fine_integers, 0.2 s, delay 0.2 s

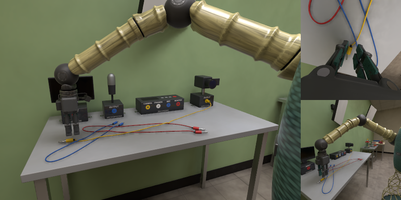R 888 85 57, 3 0 -100, -86 51 -3, 26. Base. Camera 209 443 372, 58 -77 -26, -80 -60 0
88783,8541,5712,-15441,27025,-305,2563,0,0,0

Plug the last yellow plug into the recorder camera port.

89054,8491,2635,-15743,27507,-329,2563,-1,0,-3
